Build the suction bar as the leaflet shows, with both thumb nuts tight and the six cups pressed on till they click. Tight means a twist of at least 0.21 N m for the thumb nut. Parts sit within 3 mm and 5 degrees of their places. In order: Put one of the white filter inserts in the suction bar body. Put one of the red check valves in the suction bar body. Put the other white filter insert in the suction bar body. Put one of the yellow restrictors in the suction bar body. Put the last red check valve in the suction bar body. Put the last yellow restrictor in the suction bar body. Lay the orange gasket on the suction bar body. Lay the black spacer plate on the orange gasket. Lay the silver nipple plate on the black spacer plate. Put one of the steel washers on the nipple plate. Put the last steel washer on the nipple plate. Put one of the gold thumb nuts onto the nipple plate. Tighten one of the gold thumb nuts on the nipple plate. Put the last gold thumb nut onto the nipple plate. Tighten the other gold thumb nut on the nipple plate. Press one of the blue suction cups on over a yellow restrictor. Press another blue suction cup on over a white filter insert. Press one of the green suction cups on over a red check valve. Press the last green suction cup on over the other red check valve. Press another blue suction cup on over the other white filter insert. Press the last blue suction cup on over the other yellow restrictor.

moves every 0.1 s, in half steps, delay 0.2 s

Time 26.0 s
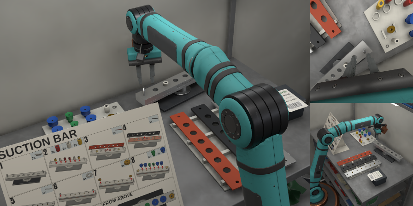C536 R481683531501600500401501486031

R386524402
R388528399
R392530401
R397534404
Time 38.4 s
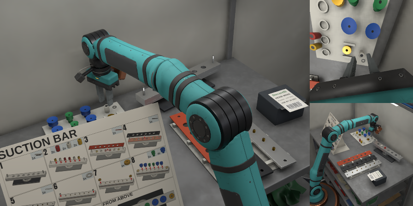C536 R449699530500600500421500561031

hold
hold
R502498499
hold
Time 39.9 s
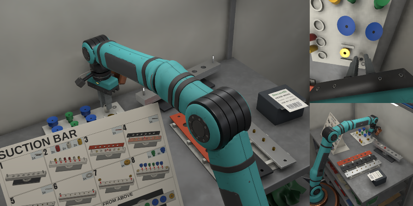C536 R449701530500600500421500562018

R581404528
R614418538
R638432546500498500500
R649440550
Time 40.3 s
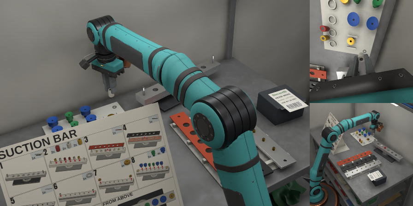C536 R459685534500600500421500562018

R650448555
R649456559
R649466565502500499500
R648476570
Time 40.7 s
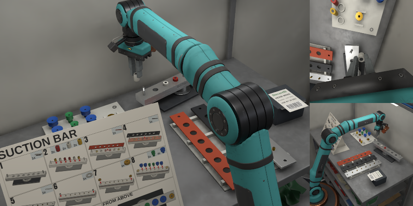C536 R484676543499600500421500561018

R647488576
R645498580
R643506584
R639514582
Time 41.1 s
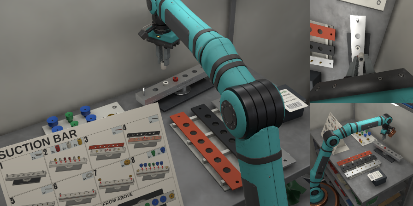C536 R508674555499600500421500561018

R619530572502498499500
R594544556
R556562533
R525566513
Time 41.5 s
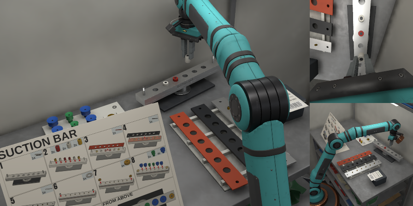C536 R529678568499600500420500561018

R508548501
R500524497
hold
hold
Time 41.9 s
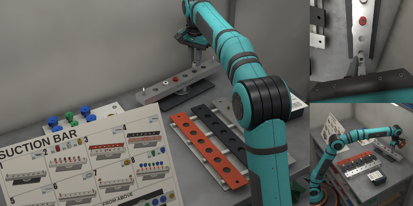C536 R532687570500600500420500560018

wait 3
R499496496
hold
hold
R498496497
hold
hold
R499498496
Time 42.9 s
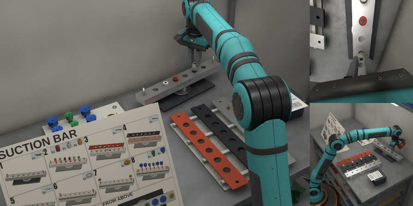C536 R532687570500600500420500560018

R499502496
R498508494
R499512496
R499512496
R500512497
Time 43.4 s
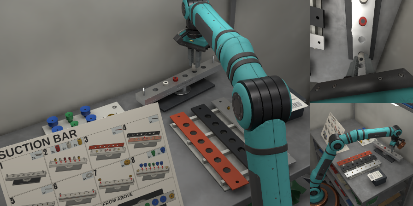C536 R532688570500600500420500560018

R499512498
R499512498
R499512498
R500512497
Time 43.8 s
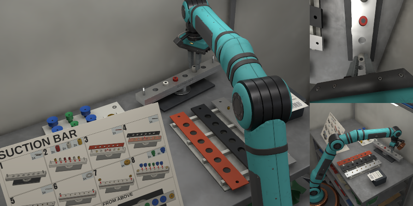C536 R532691570500600500420500560018

R500510497
hold
hold
hold
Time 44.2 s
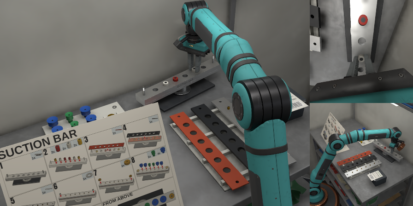C536 R532694570500600500420500560018

R500498497500500500513
hold
hold
R498496497
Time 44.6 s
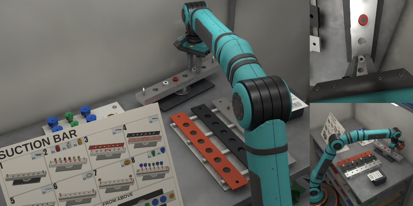C536 R532694570500600500420500560031

hold
hold
R500496497
hold
hold
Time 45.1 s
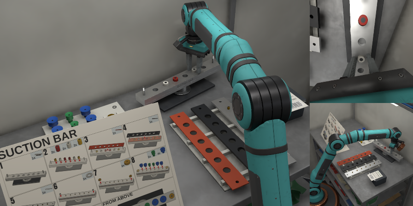C536 R532694570500600500420500560031

hold
R500468497
R497440492
R482418473
R464422447
R442448414
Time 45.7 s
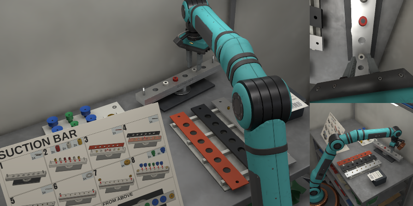C536 R531687569500600500420500561031

R425476388500502500500
R413496373
R409504368
R407508370
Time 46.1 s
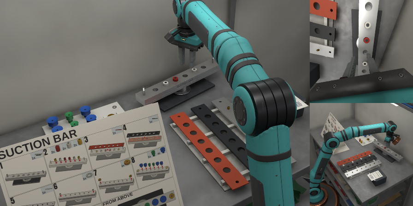C536 R520681553500600500421500561031

R404510372
R399514376
R396518378
R392522384
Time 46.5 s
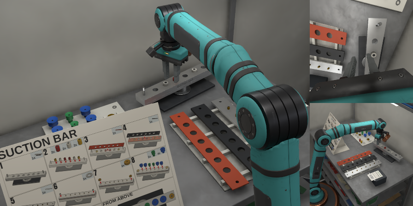C536 R504683533500600501421500561031

R389524389
R384528393
R382530397
R386532398498502501500
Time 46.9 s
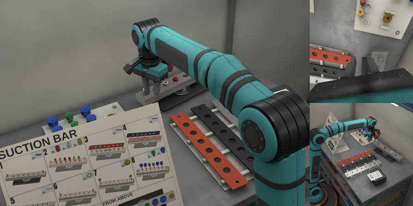C536 R486687514500600501421500561031

R395536410
R424546435
R455552462
R483542485
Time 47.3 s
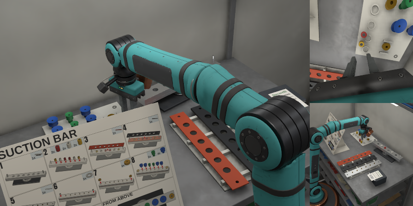C536 R469693499500600500421500562031

R496522495
hold
hold
hold
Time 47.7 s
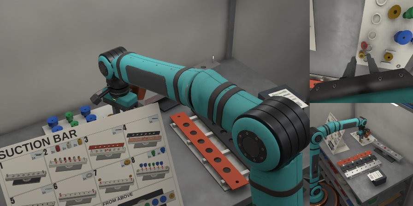C536 R466699497500600500421500562031

hold
hold
R503500500
hold
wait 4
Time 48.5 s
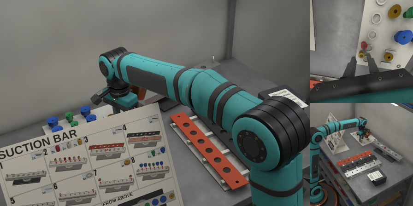C536 R467699497500600500421500562031

hold
hold
R502516499
R502534499
R502536499
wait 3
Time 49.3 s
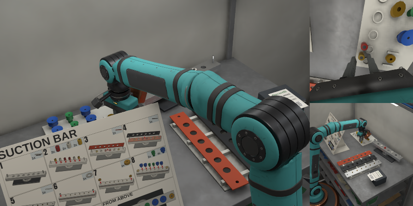C536 R467704498500600500421500562031

hold
R500498500500500500469
hold
hold
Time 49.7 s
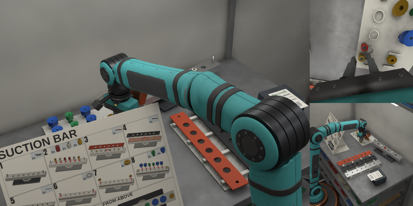C536 R467704498500600500421500562028

hold
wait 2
R500470497
R503440500
R512412509
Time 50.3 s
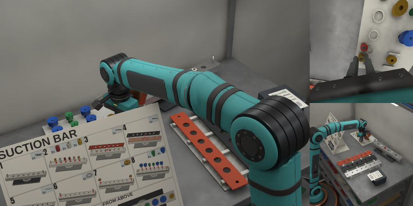C536 R466704498500600500421500562019

R527404522
R554418549
R581436574
R601454593
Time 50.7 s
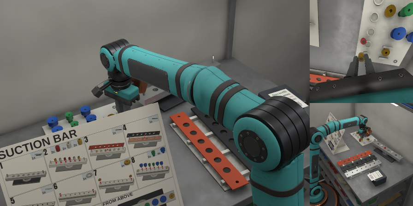C536 R470690501500600500421500562019

R609462600502498499500
R610466604502498499500
R608468606
R608474606
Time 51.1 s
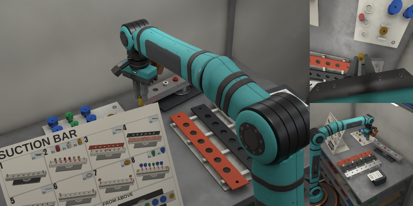C536 R487683517499600500421500561019

R607478609
R606480610
R604482612
R603486613
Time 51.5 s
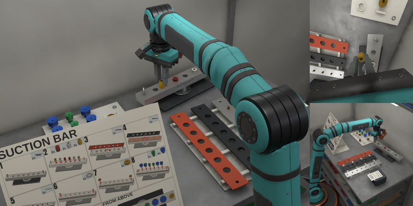C536 R504679535499600500421500561019

R602490613
R601490614
R601490614
R600490613
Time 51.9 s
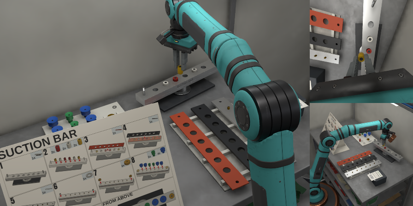C536 R521677554499600500421500561019

R597494609502498499500
R581512592
R560534568
R533554537
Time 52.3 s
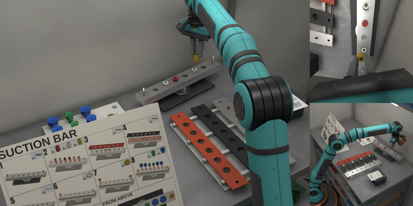C536 R537677573500600500420500561019

R514560515
R504544502
hold
R500504497
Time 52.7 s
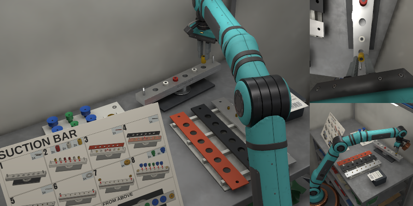C536 R541686578500600500420500560019

hold
hold
hold
hold
R499496496
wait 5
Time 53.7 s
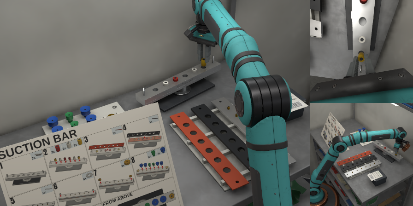C536 R541687578500600500420500560019

R498498497
R496502495
R498508494
R499510496
R500512497
R500512497
R500512497
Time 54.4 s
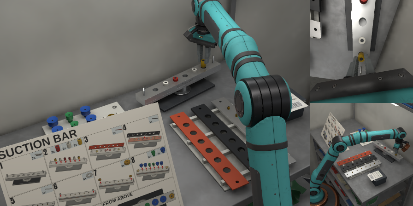C536 R541689577500600500420500560019

R499512496
R500510497
R500512497
R499510498
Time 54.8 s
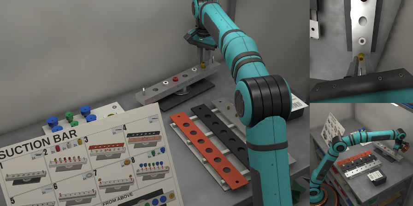C536 R541691577500600500420500560019

hold
R498502497
hold
hold
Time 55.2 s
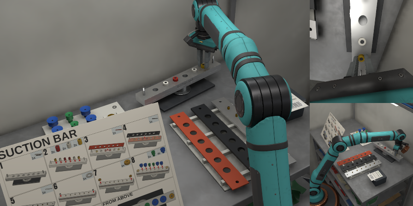C536 R541693577500600500420500560019

hold
R500498497500500500512
hold
hold
R500496497
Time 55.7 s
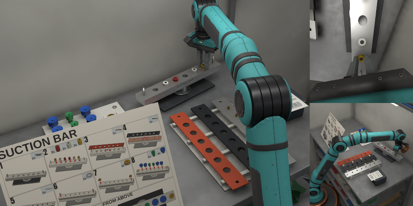C536 R541693577500600500420500560030

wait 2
R500466497
R495436494
R477416473
R450422447
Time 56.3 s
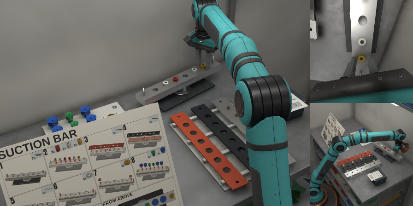C536 R541690577500600500420500560031

R421450416
R399474396
R389496383
R384500380498502501500
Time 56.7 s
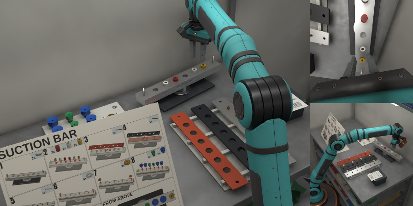C536 R531680567500600501420500560031

R384502380
R383502380
R383502381
R383504378
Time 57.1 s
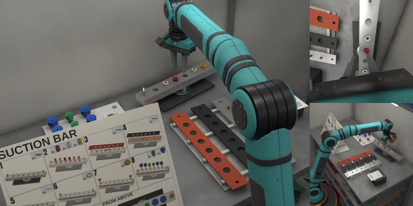C536 R511681547500600500421500561031

R383504378
R383508378500500500500
R384514380499500498500
R385520381498500497500
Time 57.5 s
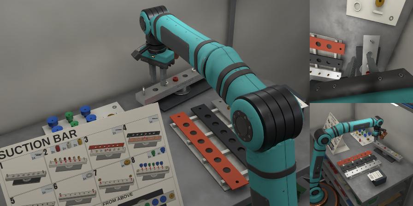C536 R492682528500600500421500561031

R387530383495500496500
R388534382495500496500
R392540387494500495500
R401544395494500495500
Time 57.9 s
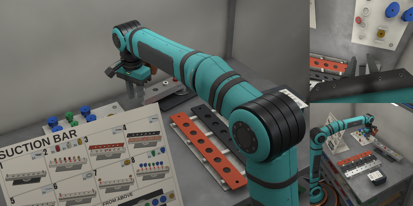C536 R473687509503600499421503561031

R427554422
R459560453
R485546481
R496526495
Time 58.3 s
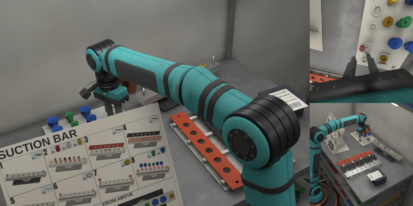C536 R460695494505600496421507561031

R500506500500502500500
hold
hold
R502498499500500500500
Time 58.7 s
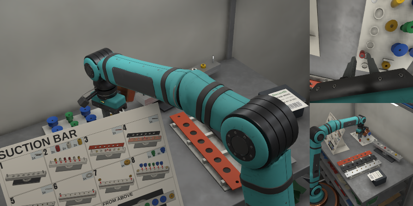C536 R459699494505600496422507562031

hold
hold
R503498500
hold
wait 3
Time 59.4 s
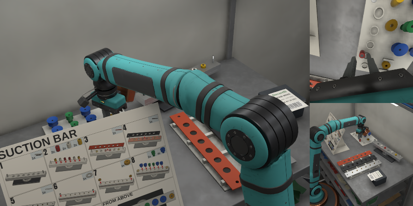C536 R459699494505600496422507562031

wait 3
R502520499
R502538499
R502538499
hold
hold
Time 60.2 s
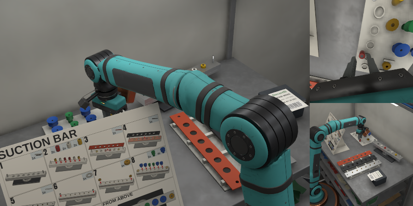C536 R459703494505600496422507562031

hold
hold
R502498499500500500469
hold
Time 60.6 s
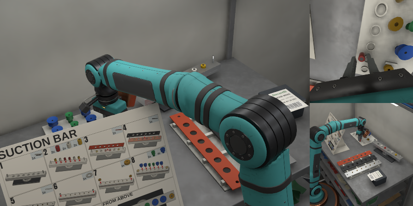C536 R459704494505600496422507562031

hold
hold
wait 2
R500468500
R503436500
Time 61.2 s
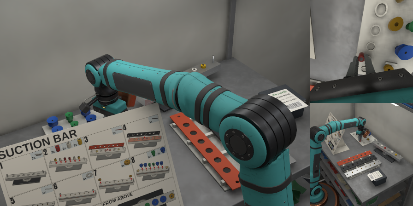C536 R459704494505600496422507562019

R515406513
R538398529501500502500
R569414558502500503500
R594432581504498505500
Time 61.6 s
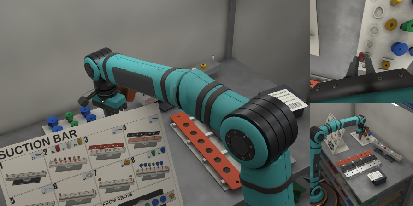C536 R460695495505600496422507562019

R612450600505498506500
R618458608505498506500
R617466612
R615472616505500504500
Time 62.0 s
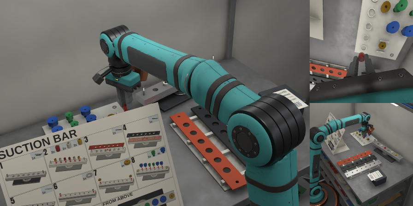C536 R475684508502600498421503561019

R613478620
R611482624
R608484627
R605488626
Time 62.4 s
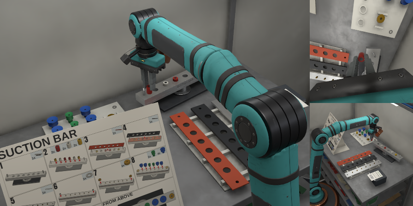C536 R494679528500600499421500561019

R603488628
R601490624
R589508609
R570530585
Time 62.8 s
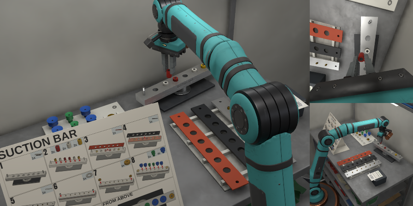C536 R511677549500600500421500561019

R543552550
R520560523
R505548504
hold
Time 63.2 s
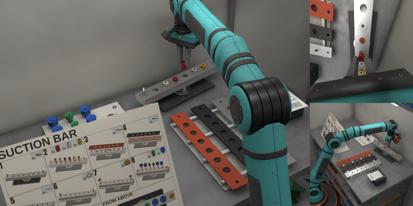C536 R522682563500600500421500561019

hold
hold
hold
hold
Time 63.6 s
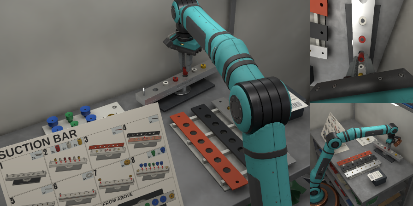C536 R523687563500600500421500561019

hold
R498496497
hold
hold
R498496497
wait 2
